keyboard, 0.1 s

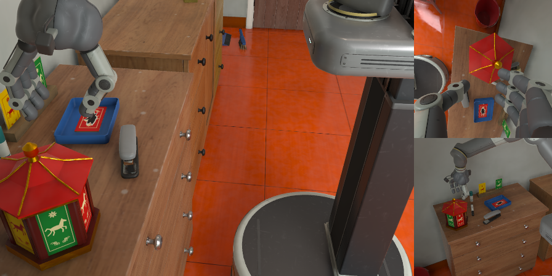R -226 339 561, -19 98 -1, -98 -19 -1, 54, tips 0 -39 175, 30 38 178, 0 38 178, -30 38 178. Base. Camera 610, 0 59 81, 100 -1 0

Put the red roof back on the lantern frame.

> d6 r2 w4
